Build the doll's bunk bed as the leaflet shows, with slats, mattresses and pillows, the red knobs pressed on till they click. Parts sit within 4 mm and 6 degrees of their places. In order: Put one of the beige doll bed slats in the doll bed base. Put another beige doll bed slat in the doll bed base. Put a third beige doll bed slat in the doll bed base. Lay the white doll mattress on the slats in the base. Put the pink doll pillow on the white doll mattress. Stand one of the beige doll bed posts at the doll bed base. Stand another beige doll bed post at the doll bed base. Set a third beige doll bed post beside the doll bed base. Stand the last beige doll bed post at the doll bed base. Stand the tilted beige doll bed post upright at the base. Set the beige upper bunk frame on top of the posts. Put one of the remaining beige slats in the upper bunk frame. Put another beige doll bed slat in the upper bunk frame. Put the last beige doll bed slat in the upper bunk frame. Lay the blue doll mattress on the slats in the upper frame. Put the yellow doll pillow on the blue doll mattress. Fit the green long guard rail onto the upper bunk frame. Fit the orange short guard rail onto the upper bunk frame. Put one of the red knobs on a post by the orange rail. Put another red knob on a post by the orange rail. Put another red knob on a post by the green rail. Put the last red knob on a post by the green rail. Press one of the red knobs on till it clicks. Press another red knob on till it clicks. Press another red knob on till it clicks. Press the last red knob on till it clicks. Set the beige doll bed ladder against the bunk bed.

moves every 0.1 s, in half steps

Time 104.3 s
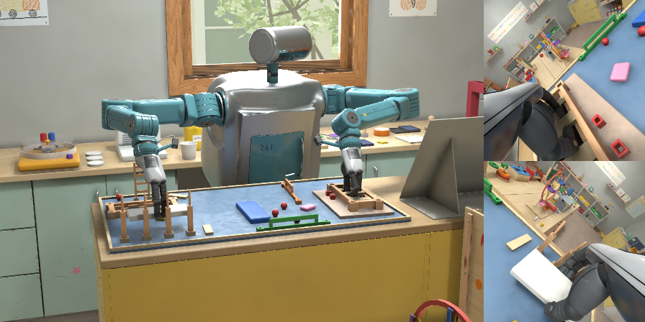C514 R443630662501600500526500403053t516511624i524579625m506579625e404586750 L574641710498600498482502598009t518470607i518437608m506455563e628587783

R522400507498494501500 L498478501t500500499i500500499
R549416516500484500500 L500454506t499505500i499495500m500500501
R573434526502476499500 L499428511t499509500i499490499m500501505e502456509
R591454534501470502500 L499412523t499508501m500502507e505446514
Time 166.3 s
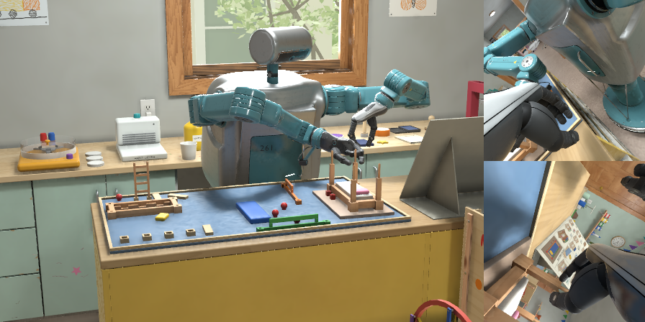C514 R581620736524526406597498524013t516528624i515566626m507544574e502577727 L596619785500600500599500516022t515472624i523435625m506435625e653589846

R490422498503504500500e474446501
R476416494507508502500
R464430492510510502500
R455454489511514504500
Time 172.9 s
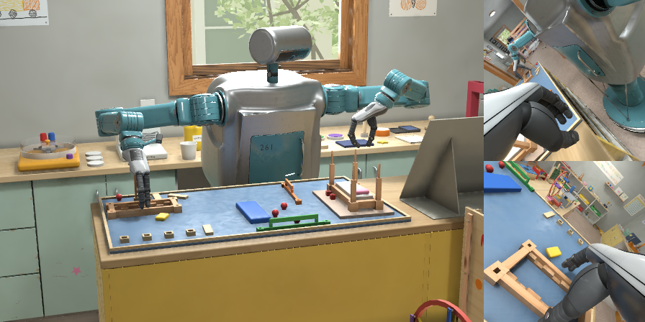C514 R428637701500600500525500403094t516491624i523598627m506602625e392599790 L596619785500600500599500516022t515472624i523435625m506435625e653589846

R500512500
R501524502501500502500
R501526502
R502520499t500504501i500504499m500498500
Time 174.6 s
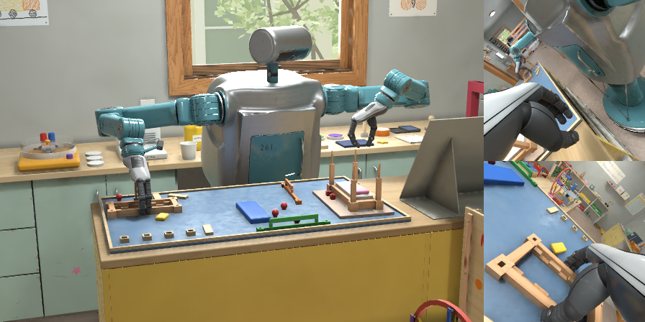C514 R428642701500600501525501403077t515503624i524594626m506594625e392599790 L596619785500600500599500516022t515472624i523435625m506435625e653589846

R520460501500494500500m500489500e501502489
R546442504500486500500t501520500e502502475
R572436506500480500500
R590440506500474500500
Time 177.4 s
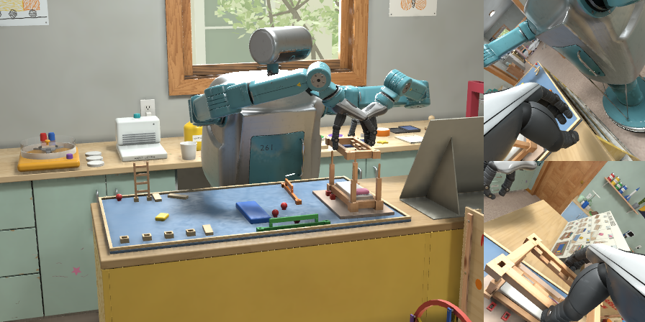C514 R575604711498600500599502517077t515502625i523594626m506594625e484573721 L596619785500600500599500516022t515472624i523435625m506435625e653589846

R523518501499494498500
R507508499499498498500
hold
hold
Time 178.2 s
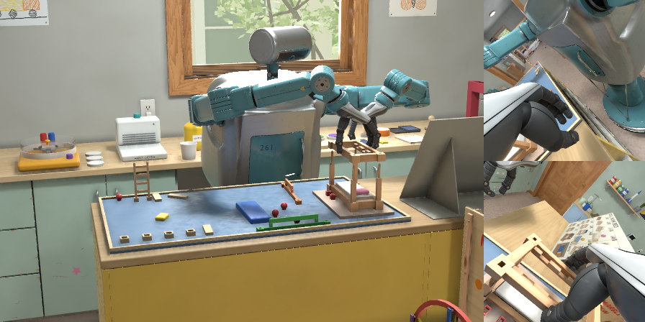C514 R577606711499600499598501518077t515502625i523594626m506594625e487575722 L596619785500600500599500516022t515472624i523435625m506435625e653589846

R497508500
R497518500
R499524498
R500528500
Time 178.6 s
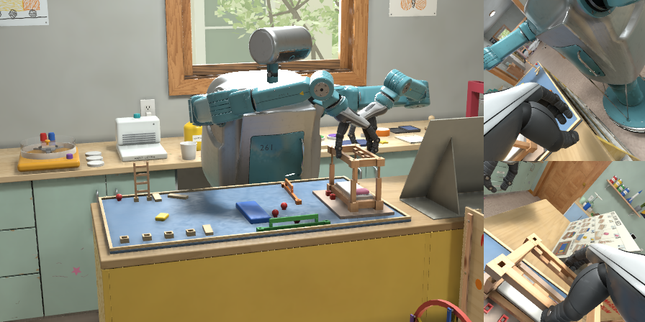C514 R576610711500600499598501518077t515502625i523594626m506594625e486577721 L596619785500600500599500516022t515472624i523435625m506435625e653589846

R500528500
R498526501
R500526500
R500524500e496506498
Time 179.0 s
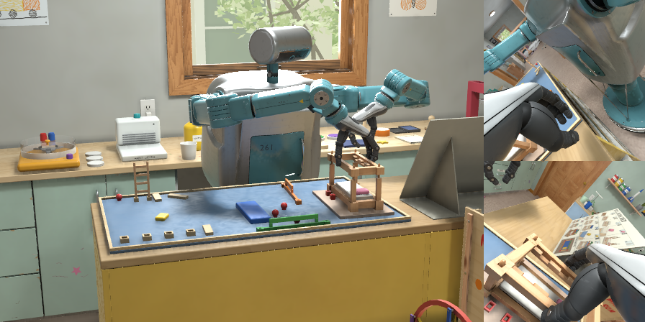C514 R576616711499600500598501518077t515502625i523594626m506594625e485580720 L596619785500600500599500516022t515472624i523435625m506435625e653589846

R500520500
R500510500
hold
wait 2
R500500500t500510501i499495501m500494500
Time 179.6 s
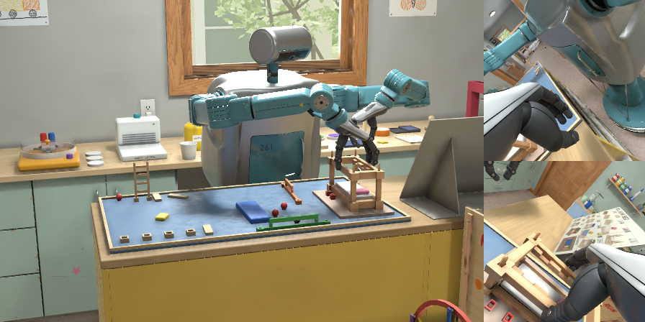C514 R576618711500600499598501518077t515502625i523594626m506594625e485581720 L596619785500600500599500516022t515472624i523435625m506435625e653589846

Rt500501500i500499500m500499500
Rt500499500i500501500m500501500
Rt500499500i500502500m500502500
Rt500499500i500503500m500503500
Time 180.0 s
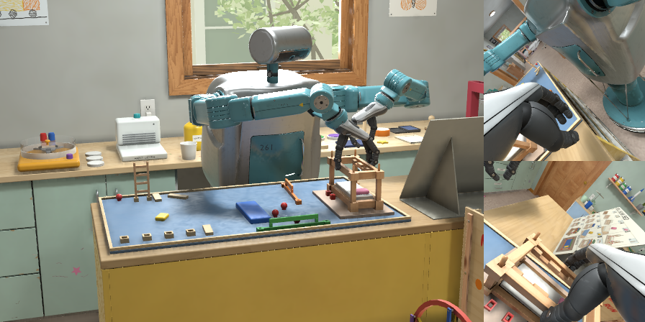C514 R576618711500600499598501518081t515500625i523596625m506596625e485581720 L596619785500600500599500516022t515472624i523435625m506435625e653589846

Rt500498500i500503500m500503500
Rt500494500i500504500m500505500
Rm500503500
hold
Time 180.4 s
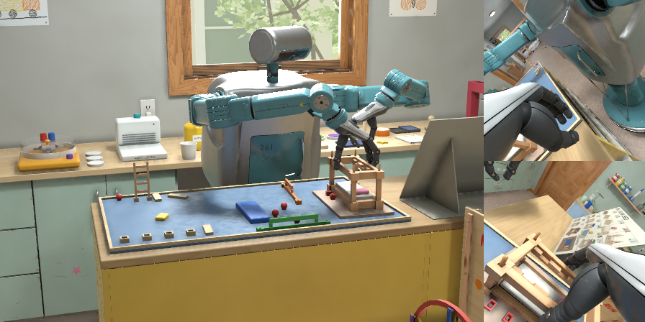C514 R576618711500600499598501518091t515495625i524600625m506600626e485581720 L596619785500600500599500516022t515472624i523435625m506435625e653589846

hold
hold
R500498500
hold
R500496500
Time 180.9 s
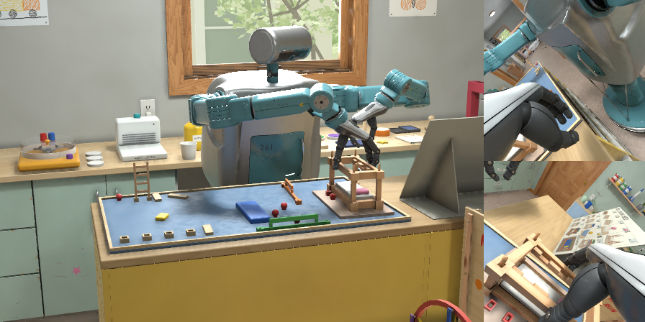C514 R576618711499600499598501518092t515494625i524601626m506600626e485580720 L596619785500600500599500516022t515472624i523435625m506435625e653589846

R500492500
R498484501
R493468501500498500500
R483448502500496500500
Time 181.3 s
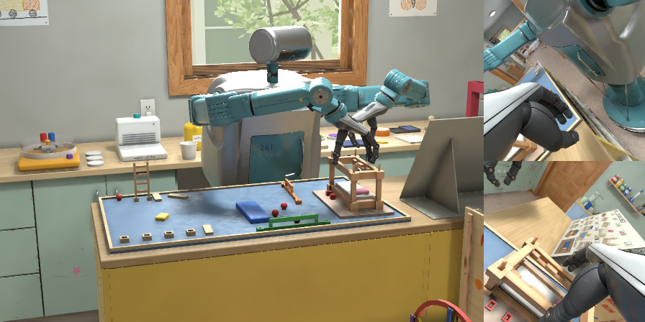C514 R576614711499600499598501519092t515494625i524601626m506600626e484579720 L596619785500600500599500516022t515472624i523435625m506435625e653589846

R467450505500494500500
R451470508500490500500
R453494507500490500500
R467512505501492502500
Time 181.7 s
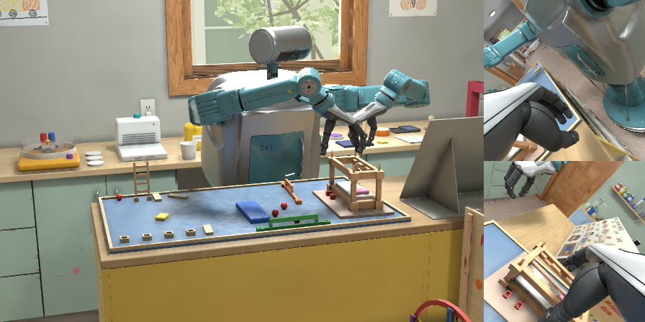C514 R566608713500600499597501525092t515494625i523601626m506600626e477577719 L596619785500600500599500516022t515472624i523435625m506435625e653589846

R486516502e485504498
R496508501
hold
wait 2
Rt500499500m500499500
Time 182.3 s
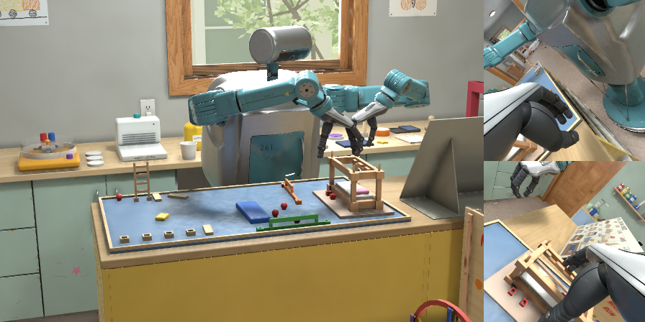C514 R565609713499600500597501526092t515494625i523601626m506600626e475577719 L596619785500600500599500516022t515472624i523435625m506435625e653589846

Rt500498500i498501500m499486499
Rt500496499i495503499m498458484
Rt500496499i493504499m499447460
Rt501496499i494504499m501460453
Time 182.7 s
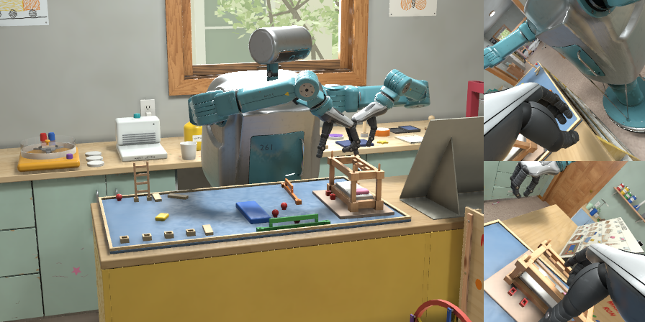C514 R565609713499600500597501526073t515490624i518604624m505552600e475577719 L596619785500600500599500516022t515472624i523435625m506435625e653589846

Rt500497499i496502499m502483464
Rm501496484
Rm500499495
hold
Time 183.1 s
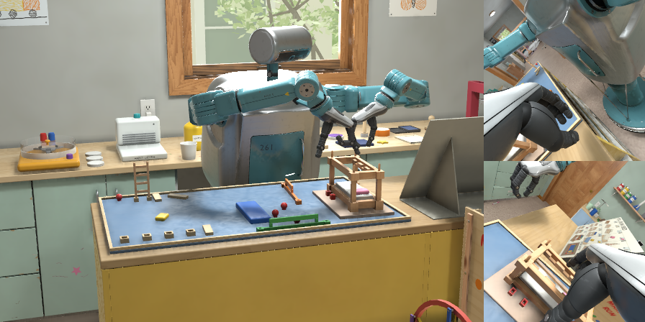C514 R565609713499600500597501526072t515488623i515606624m506544575e475577719 L596619785500600500599500516022t515472624i523435625m506435625e653589846

R497496500t500510502i500495502
R490490501500498500500t500515502i500490502
R471490504500494500500t500515499i500489501
R444496509500488500500t500511495i500488498
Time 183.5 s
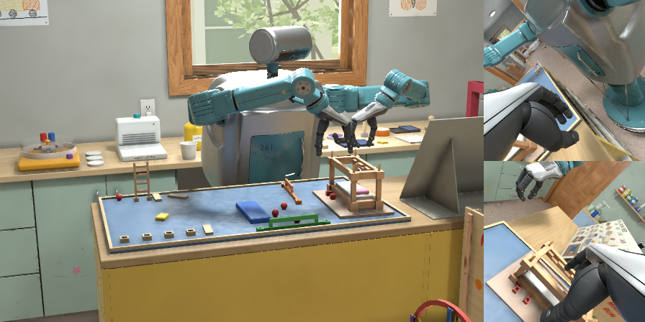C514 R561608714499600499596501529051t515503624i515595626m506544575e473577719 L596619785500600500599500516022t515472624i523435625m506435625e653589846

R420504512502482499500t500509490i500490493
R404512515502478499500t501511484i500488486
R398518518501478502500t501510486i501488484e413520504
R397522516501478502500t501512491i501490489e413518510
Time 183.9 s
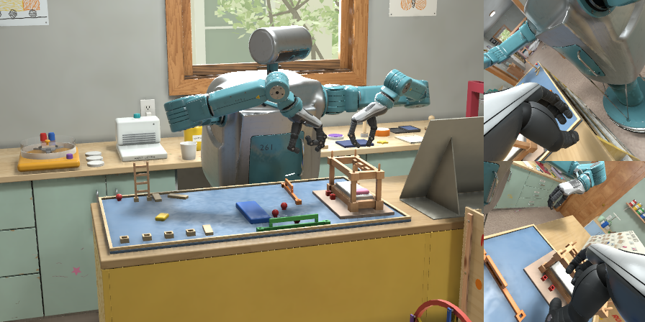C514 R541610717500600499590500543030t516516608i516578610m506544575e456581718 L596619785500600500599500516022t515472624i523435625m506435625e653589846

R397524516501476502500t500510496i501490495e413524516
R395526517501476502500t500502499i500499498m500500499e417524520
R395524517501476502500t500504498i501495498m500500497e419522526
R397526516501478502500t500501500i500497500m500500499e423522531
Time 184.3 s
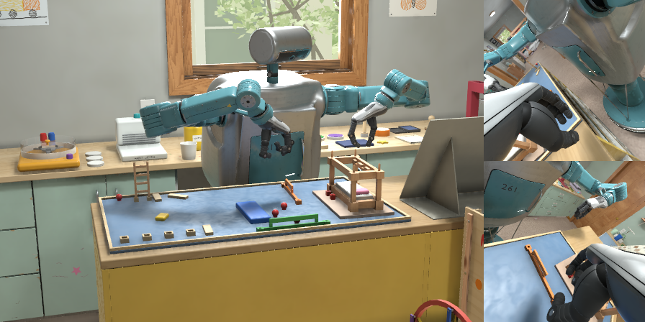C514 R519616721500600499582500558021t516522606i517572607m506544573e438586723 L596619785500600500599500516022t515472624i523435625m506435625e653589846

R397528516501478502500m500500501e421520537
R397528516501476502500e427516541
R397528516501476502500t500502499i500498499m500500501e432512544
R397528516501476502500t501506499i501494498m500500497
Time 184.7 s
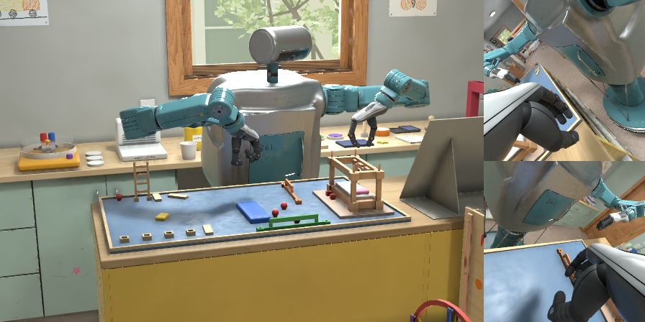C514 R500621724500600499573500569018t516524606i517570608m506544574e422590732 L596619785500600500599500516022t515472624i523435625m506435625e653589846

R397530516501478502500t500499500i500499500m501500500
R398532518501478502500t501499501i500501501m500500501
R400534516501478502500m500500502
R400534516501478502500
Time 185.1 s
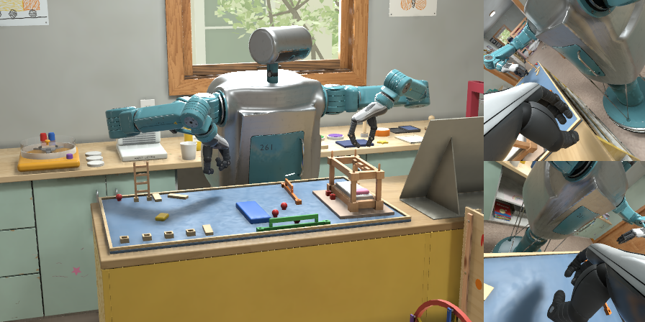C514 R476628728500600500559500581017t517524607i517569608m506543574e409591744 L596619785500600500599500516022t515472624i523435625m506435625e653589846

R400538516501478502500
R401542515501478502500
R408544514500478500500
R420548512498482501500
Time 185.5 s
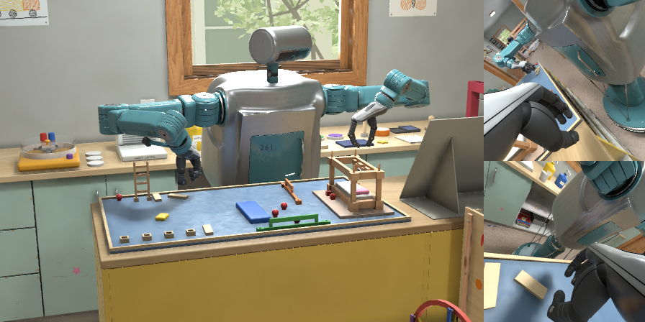C514 R456637731501600500546500589017t517524607i517569608m506543574e401591756 L596619785500600500599500516022t515472624i523435625m506435625e653589846

R441546509500488503500
R467538505501492502500
R486524502
hold
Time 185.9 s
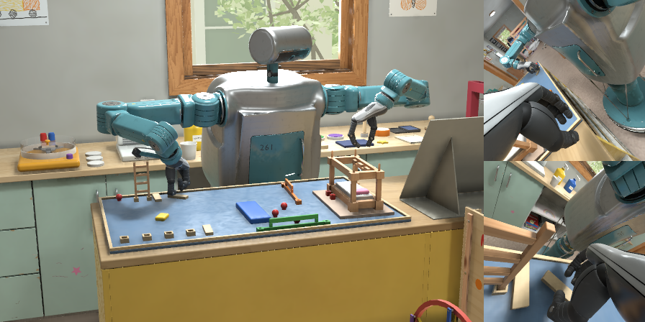C514 R450644732500600501541499591017t517524607i517569608m506543574e398590761 L596619785500600500599500516022t515472624i523435625m506435625e653589846

hold
hold
R501510502498500501500
R501520502
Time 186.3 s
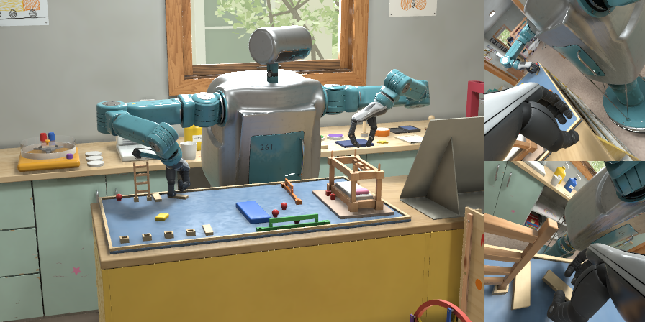C514 R450645732500600500541500591017t517524607i517569608m506543574e398590761 L596619785500600500599500516022t515472624i523435625m506435625e653589846

R500520500
R500514500t500503500i500497500
R500508500t500505500i500495500
R500504500
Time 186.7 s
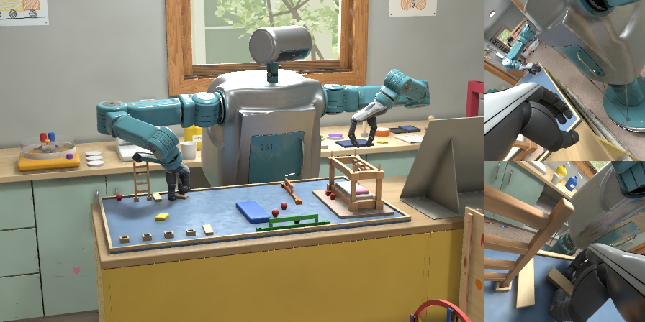C514 R450648732500600500541500591013t517527607i517566608m506543574e398591760 L596619785500600500599500516022t515472624i523435625m506435625e653589846

Ri501495500
Rt500502500i501495500
Rt500502500
R500502500t500502500i500495500
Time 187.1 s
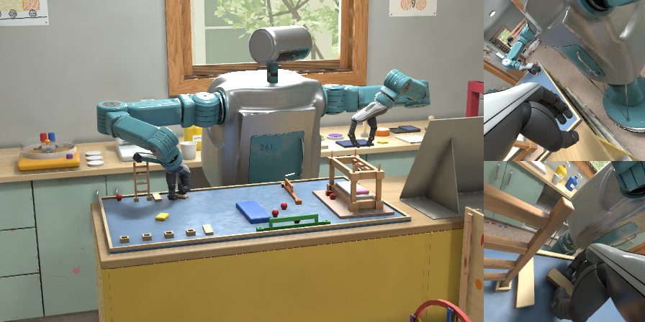C514 R450648732500600500541500591008t517530607i518562608m506543574e398591760 L596619785500600500599500516022t515472624i523435625m506435625e653589846

Rt500500499i500498499m500500499
Rt500503498i500496498m500500497
Rt501506497i501495497
R502494499m500500497
R503482500500502500500t500507497i501493497m500500497
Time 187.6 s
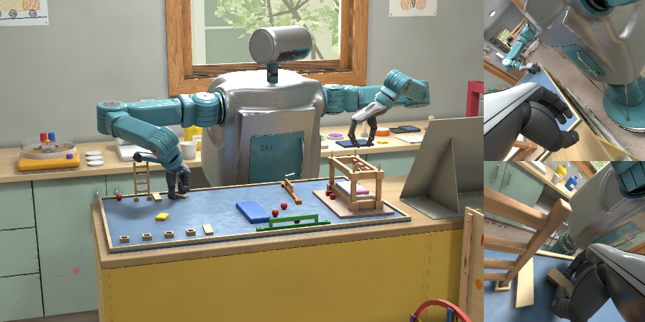C514 R450647732500600500541500591007t518531606i518562607m506544571e398591760 L596619785500600500599500516022t515472624i523435625m506435625e653589846

R516462500500510500500i501492497m500500497
R537444497498522501500t500506497m500500497
R560440495498534504500m500500497
R575444495498542504500
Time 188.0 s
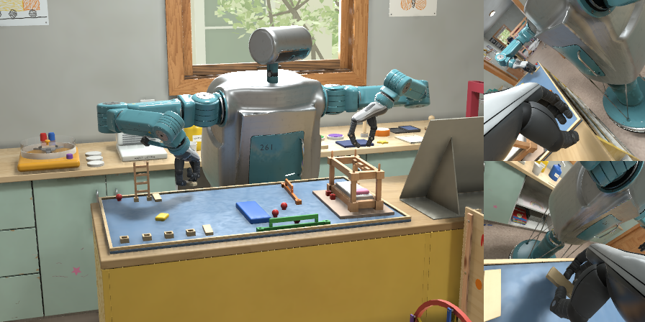C514 R457638732498600499554502584007t518531606i518562608m506544568e399590759 L596619785500600500599500516022t515472624i523435625m506435625e653589846

R585452494500548503500m500500497
R590458493501552504500
R593464493501554504500m500500497
R593468493501554504500e525496459
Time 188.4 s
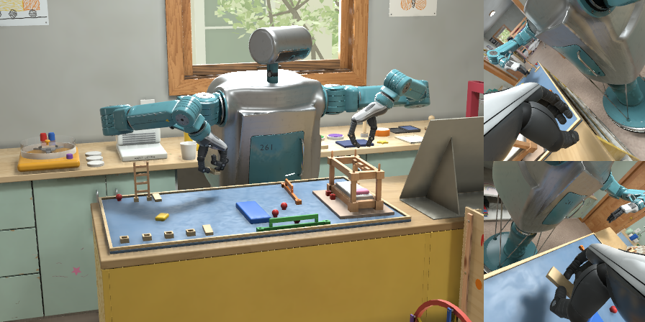C514 R478627730493600501583505555007t518531606i518562608m506544564e403591751 L596619785500600500599500516022t515472624i523435625m506435625e653589846

R593472493500554503500
R593474493500554503500m500501499
R593476493501554504500
R594478492503554503500
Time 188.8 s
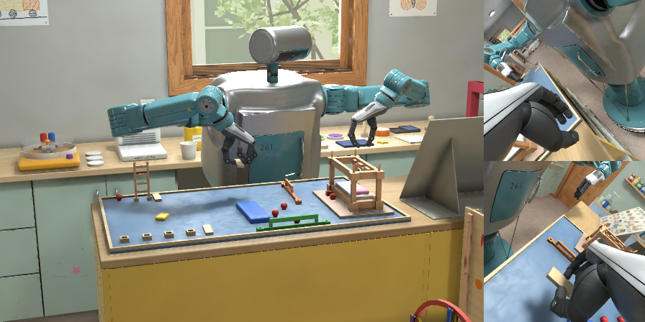C514 R497622729490599505598509519007t518531606i518562608m506544563e412590741 L596619785500600500599500516022t515472624i523435625m506435625e653589846

R594478492503554503500
R594480492503554503500e567478446
R594482492503556503500e573472449
R594482492503556503500e578470453
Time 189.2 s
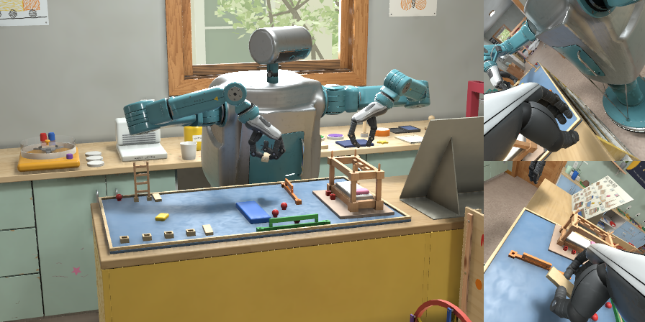C514 R515618728490599511598511485007t518531606i518562608m506545563e426586729 L596619785500600500599500516022t515472624i523435625m506435625e653589846

R593482490504556502500
R593484490504556502500
R594486489503554500500
R593486490503554500500
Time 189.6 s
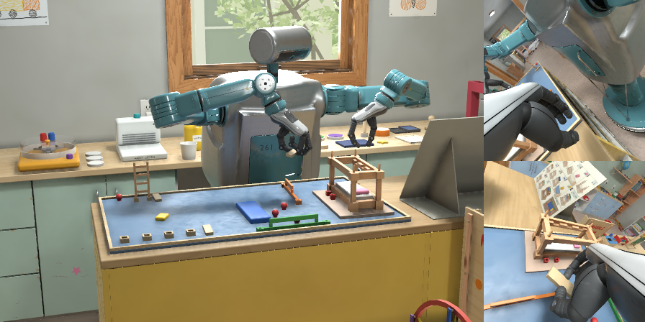C514 R537614726495598518582514444007t518531606i518562608m506545563e445579721 L596619785500600500599500516022t515472624i523435625m506435625e653589846

R593488490504556502500
R594490492504556502500e607464494
R594492492504556499500e607464504
R593494493504556499500
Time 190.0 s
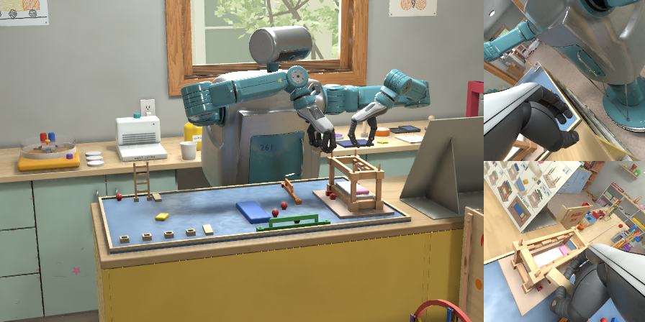C514 R557612725503597523553518417007t518531606i518562608m506545563e468572720 L596619785500600500599500516022t515472624i523435625m506435625e653589846

R588502491504554499500
R583510491502550499500
R564518494502540499500
R540522497502524499500
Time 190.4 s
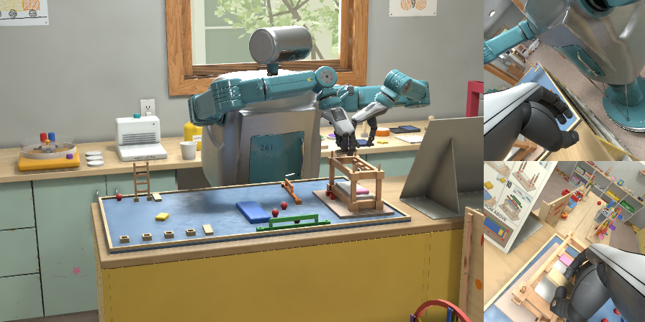C514 R573614723510597523524520405007t518531606i518562608m506545563e488570723 L596619785500600500599500516022t515472624i523435625m506435625e653589846

R517520498499512498500
R506510498499504498500
hold
hold
hold
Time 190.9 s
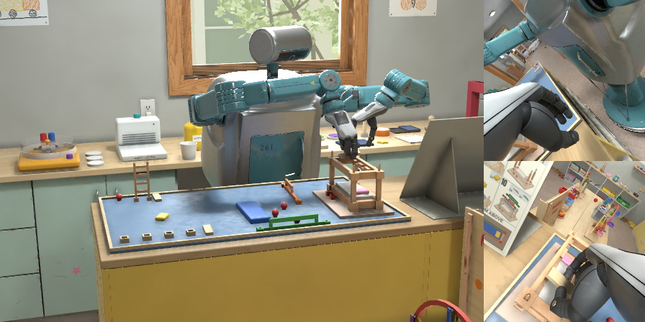C514 R574616723512597523521520404007t518531606i518562608m506545563e491571724 L596619785500600500599500516022t515472624i523435625m506435625e653589846

R498502501498496501500
R498506501498494501500
R498510501498496501500
R498512501
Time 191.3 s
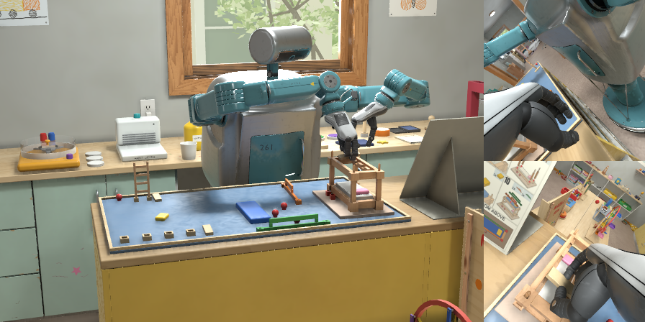C514 R574616723511597522524519405007t518531606i518562608m506545563e491572724 L596619785500600500599500516022t515472624i523435625m506435625e653589846

R498512501
R497512500
R497512500498500510500
R500514500496500522500
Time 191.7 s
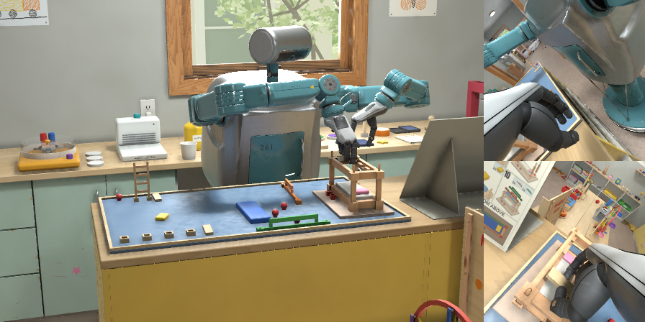C514 R573619723508597521523519405007t518531606i518562608m506545563e491572724 L596619785500600500599500516022t515472624i523435625m506435625e653589846

R503512500496500522500
R503506500498500513500
R500502500498500504500
R500500500498500501500t499505498i502491496
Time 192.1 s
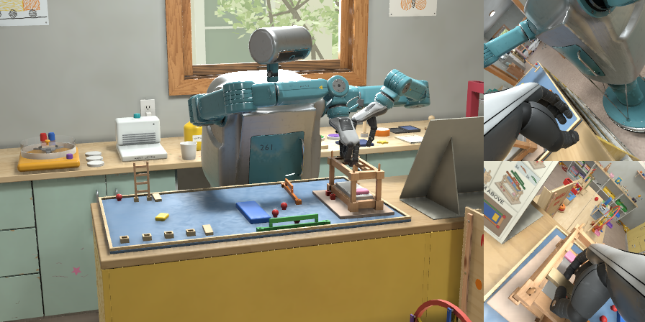C514 R573621723497598519521519404007t518531606i518562608m506545563e497572726 L596619785500600500599500516022t515472624i523435625m506435625e653589846

hold
hold
hold
Rt500503499i501496498
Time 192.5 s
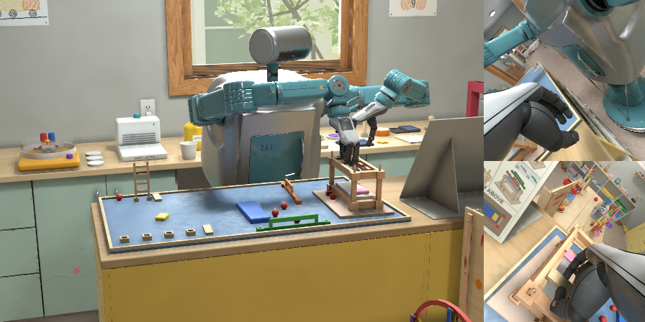C514 R573621723497598519521519404007t518531607i518561608m506545563e497572726 L596619785500600500599500516022t515472624i523435625m506435625e653589846

Rt500500499i499500500
Rt500499500i500501500
Rt500498500i500502500
Rt500497501i500502500
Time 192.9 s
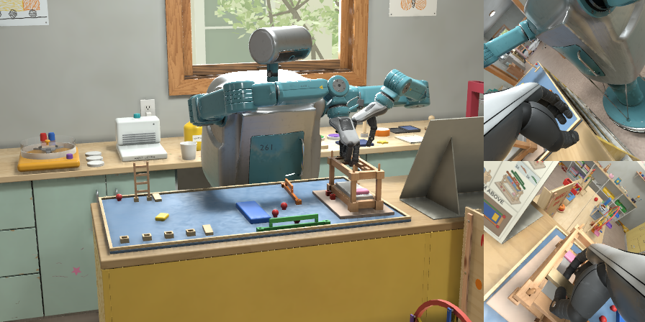C514 R573621723497598519521519404009t518530607i518563608m506545563e497572726 L596619785500600500599500516022t515472624i523435625m506435625e653589846

Rt500496500i500503499
Rt499494501i499505499m500499504
Rt499495501m500499507
R500500500t499496500m500499509
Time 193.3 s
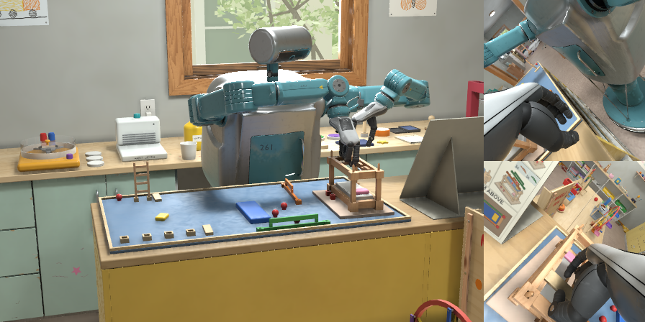C514 R573621723497598519521519404015t517525607i518567607m506544566e497571726 L596619785500600500599500516022t515472624i523435625m506435625e653589846

hold
Rm500500504
Rm500500503
R500500500
R500498500
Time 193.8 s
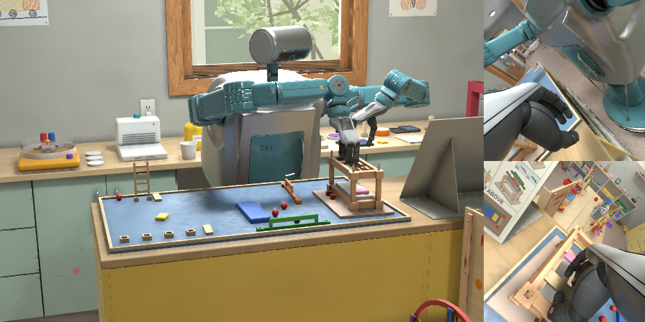C514 R573621723497598519521519404017t517523606i517568607m506543574e497571726 L596619785500600500599500516022t515472624i523435625m506435625e653589846

R498492501t501500500
R497482500e495482504
R482470495498494501500t500501500i499501500
R455454489497484503500
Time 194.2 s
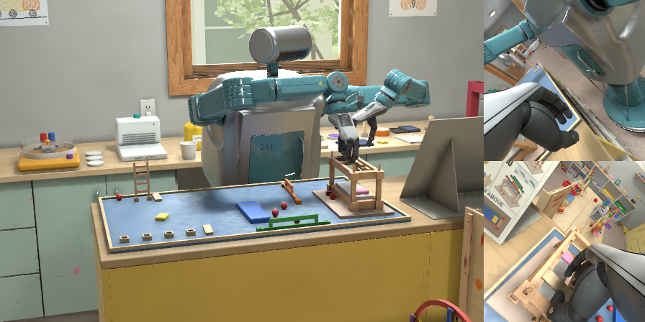C514 R573618723497598519522519404018t517523606i517568607m506543574e495569726 L596619785500600500599500516022t515472624i523435625m506435625e653589846

R430452484495476504500i500501500
R412460482495470504500
R402470482494468505500
R398478484494466505500
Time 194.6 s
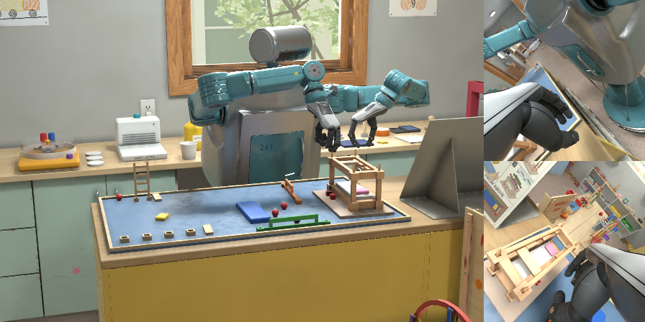C514 R554609719491599513541516410017t517524607i517569607m506543574e476566722 L596619785500600500599500516022t515472624i523435625m506435625e653589846

R396484485494464505500e388502494
R394488489494464505500
R394490492494466505500
R396494493494466505500
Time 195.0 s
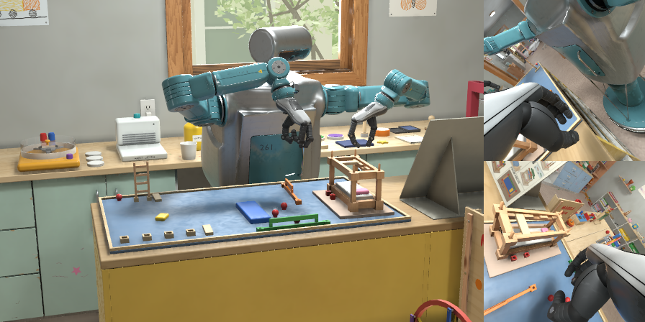C514 R535606717486599506560513421017t517524607i517569607m506543574e452568722 L596619785500600500599500516022t515472624i523435625m506435625e653589846

R397498498493464504500
R397498500493464504500
R394498503493466504500
R395500505491466502500e390532560
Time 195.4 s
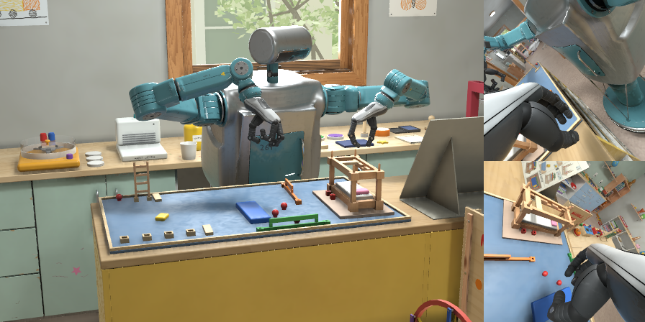C514 R510605716484598494580510441017t517524607i517569607m506543574e428575730 L596619785500600500599500516022t515472624i523435625m506435625e653589846

R395502507491464502500e393534575
R394502510493464501500
R396502512493464501500
R396504515492464499500
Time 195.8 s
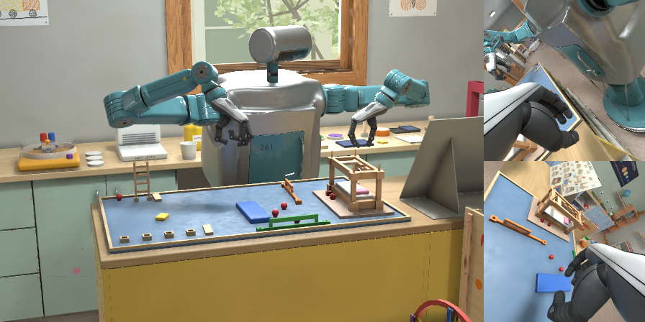C514 R487606718486598484593507464017t517524607i517569607m506543574e406583748 L596619785500600500599500516022t515472624i523435625m506435625e653589846

R395506517493464498500
R394506522493466498500
R394506522493466498500e461540601
R394510524493464498500e474544592
